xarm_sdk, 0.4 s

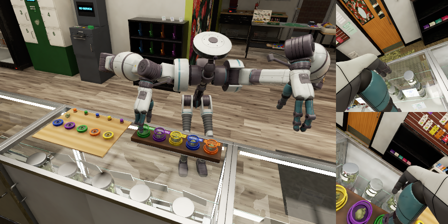R 706 -390 123, -1 0 -100, 94 -33 -1, 40, tips 21 17 153, 21 99 155, 9 54 92. L 832 173 264, 0 0 -100, -100 0 0, 119, tips 21 14 152, 30 -130 154, 6 -130 154. Base. Camera 1462 -301 678, -84 2 -54, 1 100 2
right.set_servo_cartesian([706.0, -390.4, 122.6, -179.6, 0.3, 70.6])
right.set_gripper_position(282)
right.move_thumb(21.1, 16.8, 153.2)
right.move_index(21.0, 99.3, 154.5)
right.move_middle(8.9, 54.3, 92.3)
left.set_servo_cartesian([831.9, 173.0, 264.0, 180.0, -0.1, -90.0])
left.set_gripper_position(850)
left.move_thumb(21.5, 13.6, 151.9)
left.move_index(29.9, -129.6, 153.6)
left.move_middle(5.8, -130.1, 154.5)
base.move(0.0, 0.0, 0.0)

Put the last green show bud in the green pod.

right.set_servo_cartesian([666.7, -475.9, 112.8, -179.7, 0.2, 73.5])
right.move_thumb(21.1, 16.5, 153.2)
right.move_index(21.0, 99.6, 154.5)
right.move_middle(8.9, 54.4, 92.2)
left.set_servo_cartesian([831.7, 172.5, 264.4, 180.0, 0.0, -90.0])
